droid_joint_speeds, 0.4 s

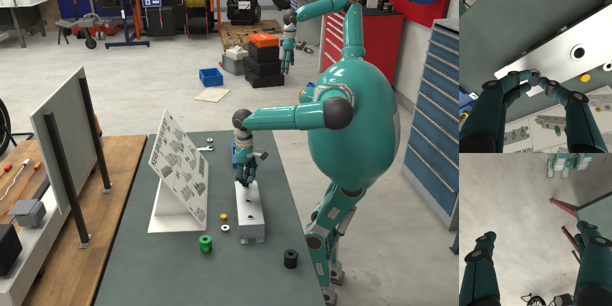R joints 6 140 18 117 -41 76 123, 324 -298 257, 0 0 -100, 0 100 0, 126, tips 0 -75 146, 12 74 147, -12 74 147. L joints 100 127 -104 121 -79 76 93, 254 511 89, -2 -2 -100, 13 99 -2, 10, tips 0 13 145, 12 -14 146, -12 -14 146. Torso joints 476. Base. Camera -147 1553 830, 35 -80 -49, -92 -38 -4

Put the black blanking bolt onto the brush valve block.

[0.00, 0.00, 0.00, 0.00, 0.00, 0.00, 0.00, 0.00, 0.000, 0.000, 0.000, 0.000, 0.000, 0.000, 0.000, 0.000, 0.000, -0.02, -0.02, -0.02, 0.00, -0.01, -0.04, -0.02, 1.00, 0.000, 0.001, 0.002, 0.000, 0.000, 0.000, 0.000, 0.003, -0.002, 0.000, 0.000, 0.000, 0.000]
